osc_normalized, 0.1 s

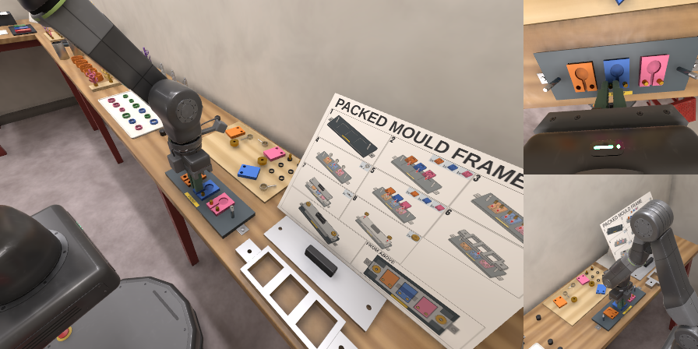R 418 -91 38, 0 0 -100, -14 -99 0, 8. Camera 193 -479 482, 57 44 -69, 63 -78 2

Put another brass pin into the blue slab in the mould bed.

[0.000, -0.002, -0.004, 0.000, 0.000, 0.000, 1.00]
